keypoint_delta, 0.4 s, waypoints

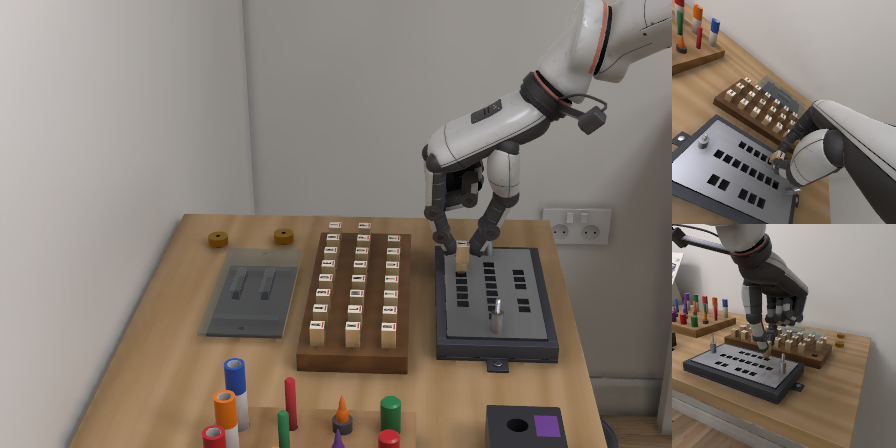R 147 569 1100, -4 100 2, -99 -5 10, 2, tips 21 50 176, 23 82 178, 9 64 89, -14 60 80, -31 59 73. Base. Camera 642, -1 44 90, 100 2 0

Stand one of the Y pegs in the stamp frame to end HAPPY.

R498510501499499501508500500t502511497i501489496m500500500r500500499l501500500 B500500500
